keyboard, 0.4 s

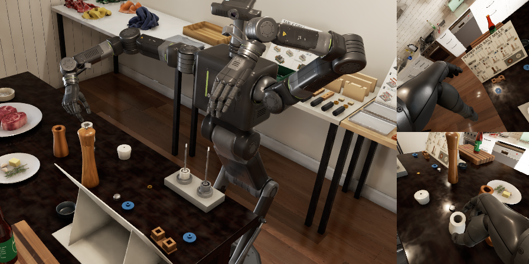R -421 941 1630, 49 87 -10, -20 0 -98, 37, tips 15 11 124, 15 82 126, 6 44 74, -10 40 66, -21 39 59. L 112 565 1086, 0 100 0, 68 0 73, 96, tips 15 12 123, 21 -106 124, 4 -106 125, -13 -107 122, -28 -104 102. Base. Camera 1056, 3 52 85, 100 -7 0

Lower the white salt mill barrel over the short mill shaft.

R> d2 f4 s4
